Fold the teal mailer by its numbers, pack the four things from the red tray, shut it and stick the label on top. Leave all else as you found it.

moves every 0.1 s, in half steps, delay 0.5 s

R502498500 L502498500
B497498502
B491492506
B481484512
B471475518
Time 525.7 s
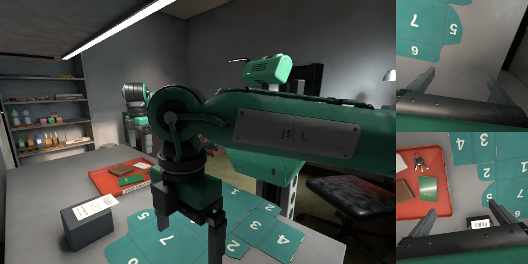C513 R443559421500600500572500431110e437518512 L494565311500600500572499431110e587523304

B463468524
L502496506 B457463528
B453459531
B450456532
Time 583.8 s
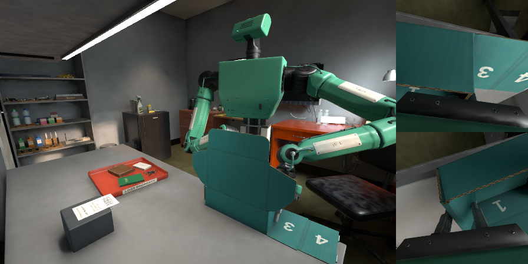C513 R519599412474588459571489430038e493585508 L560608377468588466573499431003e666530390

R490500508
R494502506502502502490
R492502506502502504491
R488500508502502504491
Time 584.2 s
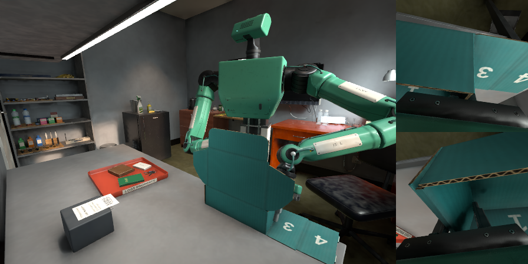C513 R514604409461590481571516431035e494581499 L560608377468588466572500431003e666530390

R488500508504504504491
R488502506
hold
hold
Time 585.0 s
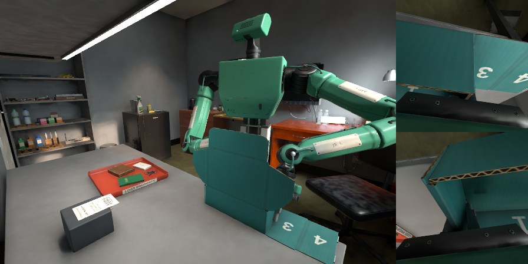C513 R513603411463591479572514432017e492582501 L560608377468588466572500431003e666530390

R500536502 L500506504
R500540500500502504508 L500500504498500502527
R500538500e498504506 L500498502
R498532500496502508508
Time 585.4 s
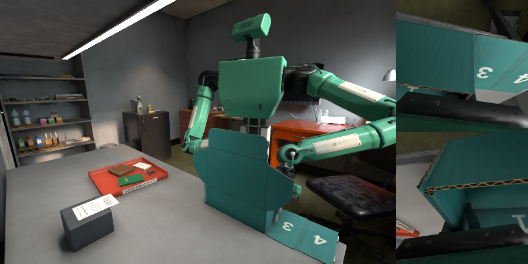C513 R512603410455585472571516431020e491582502 L560608377468588466572500430003e666530390

R498532498
L504494502
L517456515
R498528498 L531412527
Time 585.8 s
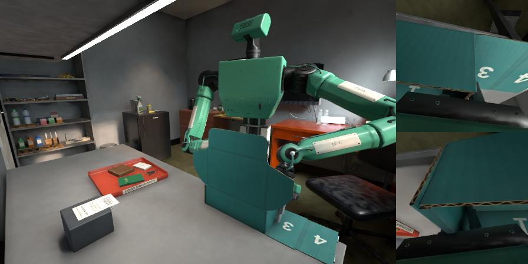C513 R512605411456586474571516432021e491582502 L560607378467588466572500430030e666530390

R498518498 L547392520
R498510498 L558402502500502500507e567434516
R498508498 L569448478498504502500e571440528
L577496461496506502514e571454538
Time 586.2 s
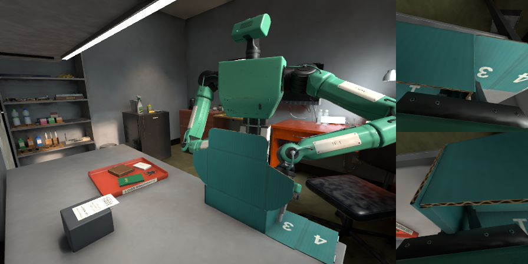C513 R512605411457586474571516432021e491582502 L561604379467588466572500430030e668529390

R498510500 L584538451496508504500
L588558445496510504509
R498510500496502506500 L588564445494508506500
L580558455490506508500
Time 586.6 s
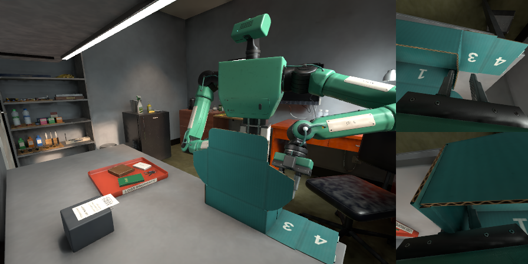C513 R512605411455585474571516432022e491582502 L572586379466588466571500430037e682517394

L563540476484502515500
L542522495481500519500
L526512505479496521500
L524510507479496523500
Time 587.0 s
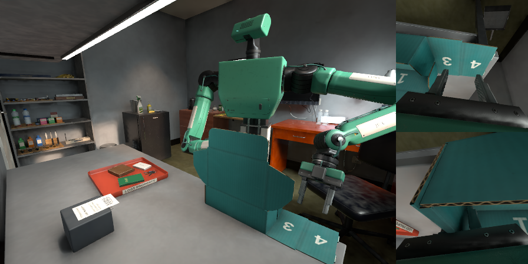C513 R512605410455585473571516432021e491582502 L592598367460585465566500425056e695511403

L526510507479496523500
L526512505477496523500
L522514503477496523500
L518516503477498525500
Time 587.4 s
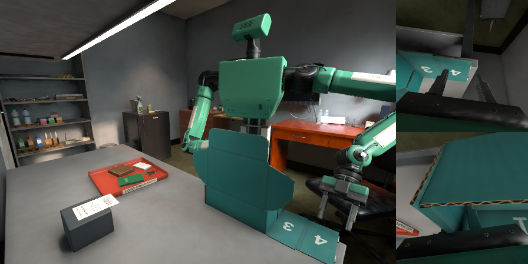C513 R512605410455585473571516432021e491582502 L601603365450573454567499426056e702510411

L518516503475498525500
L520518505475496525500
L512524500477496525500
L500538490475498525500e481580519
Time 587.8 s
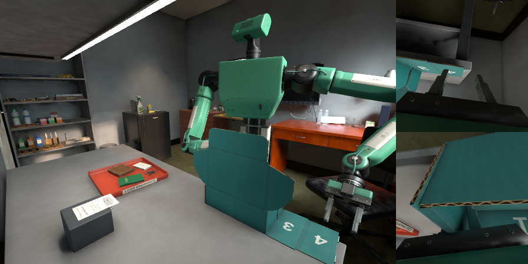C513 R512605410455585473571516432021e490582502 L606606366442559444569499428056e706513417

L492536486481498519500
L494522494490500510500
hold
hold
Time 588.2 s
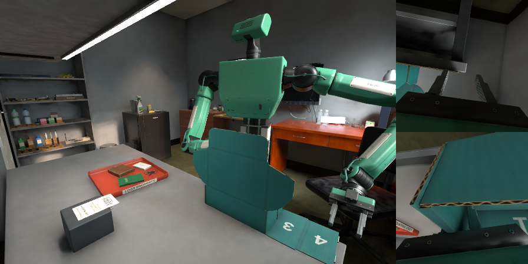C513 R512605410455585473571516432021e491582502 L610611366435538434571500429056e707521420

hold
R502512498486498494490 L481496479500496500500
R504512496477496485500 L465490461500492500500
R502514498482496489500 L469468469500494498500
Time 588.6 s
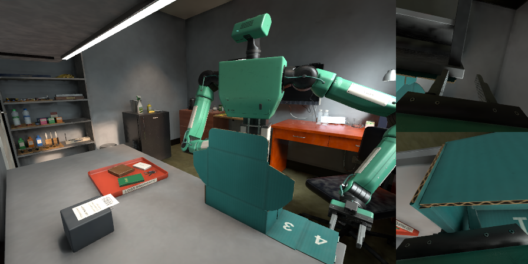C513 R512605410455585473571516432021e491582502 L609616365432526432571500430056e704531423

R496514502490498498492 L488442490502498496500
R496514502494498504486 L494420500504500496500
L488412508508500494500
L475408517514500488500
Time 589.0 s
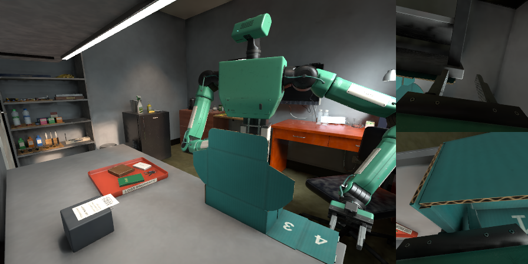C513 R513605410461586467572507431016e490583505 L606615360434526430573500431056e702533422

L463410523519500483500
L451418532523500483500
L445428540525500485500
L436442550532502491500
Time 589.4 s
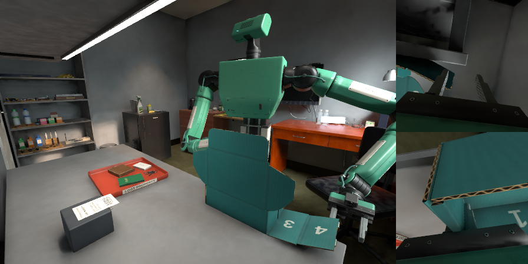C513 R513605409465586464574502433010e489583508 L603598360436532430574500432056e706523420

L426456557540504499500
L424474559548506506500e473506467
L428490557552506512500e471510467
L438504546555508516500
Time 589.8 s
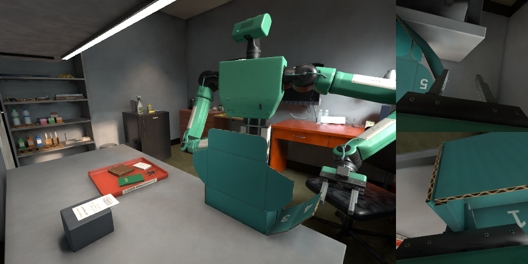C513 R513604410464586464573502432009e489583508 L594584366440547436574502432056e707512417

L445514540555512518500
L451524534553514518500
L449534534553516516508
L453548524540514507500e455516460
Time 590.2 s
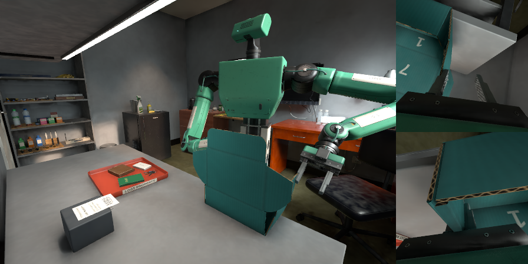C513 R513604410464586464573502432009e489583508 L580577377437563456571525434056e702513411

L458560513524512495493e446524458
L464562497499508478500
L469552479477504465480
L467544469464500457500
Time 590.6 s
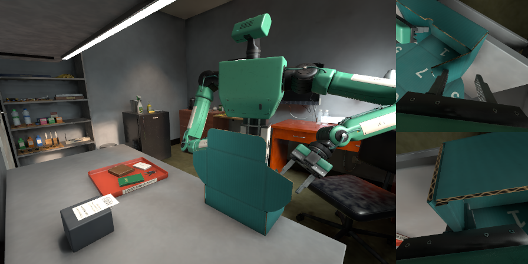C513 R513604410464586464573502432009e489583508 L569582385426566487560556443059e697515406

L465542465462498457493
L473538461464498455500
L475538461466500455500e405534461
L483532463470498457500
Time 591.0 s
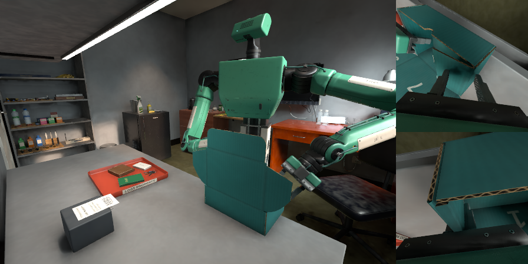C513 R513604410464586464573502431009e489583508 L563592384435575493563549441045e686521398

L489524470477498463504
L493520480483498469500
L495516484487498474486
L500512488493498484500
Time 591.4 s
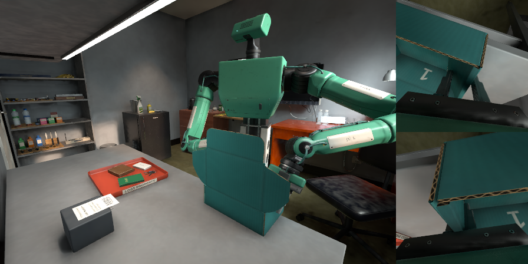C513 R512604410463586464572502431009e489583507 L556600377460588473572511432039e668530391

L508506488498498492476
L510504488
L508506490498498496490
L506506492498498496491
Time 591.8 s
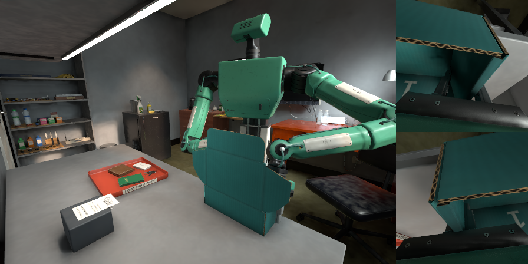C513 R513604410463586464573502431009e489583507 L554604372481590461572486432039e655533387

L506504492496498496491
L508502490496498496491
hold
hold
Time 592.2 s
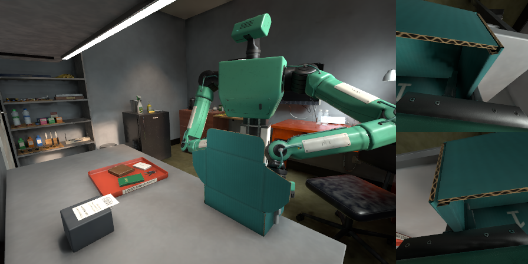C513 R512604410463586464572502431009e489583507 L556604371482590461572485432019e656532387

hold
L496498486482502505508
L485496483472506513500
L487506482474504513500
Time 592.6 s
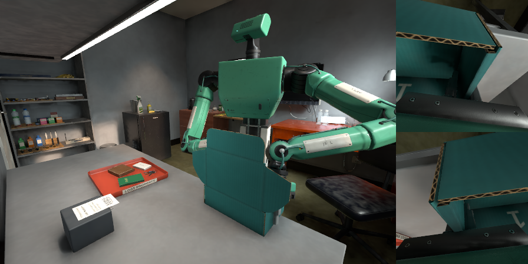C513 R513604409463586464572502431009e489583507 L556605371481591462571486431016e656532387

L494522490486502506508
L498536494
L498540498498498500508e488514502
L500540498
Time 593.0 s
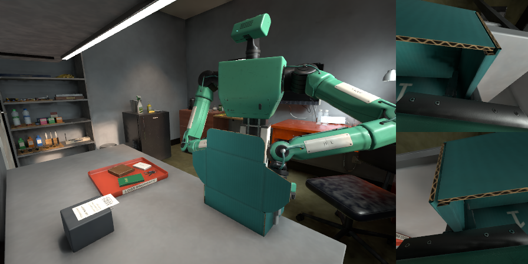C513 R513604409463586464572502431010e490583507 L555604369476587456570484430019e658533388

hold
hold
hold
R500504502498500504500 L494514498502498514490
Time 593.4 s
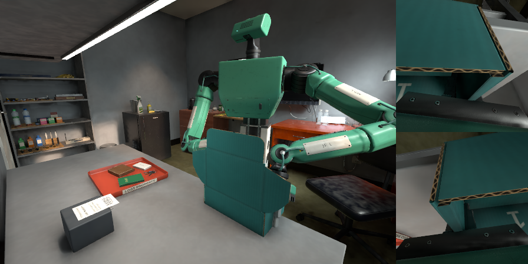C513 R512604409463586465572502431010e490583507 L554606369473584454569484430020e658534388

R498494500498502504500 L488496498513498524500
R483492485 L475490483509500522482
R469492469 L463492467498502514500
R461494463500500504500e483480471 L459496459
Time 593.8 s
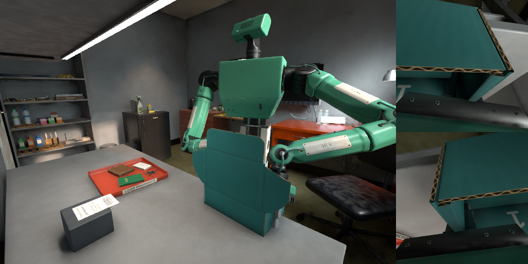C513 R512604409463586465572502431010e490583507 L554606369474585455569484430020e657533388

R463496465502500502527e483480471 L461498461494498502526
R477498479 L475498475494498500500
L490498488
hold
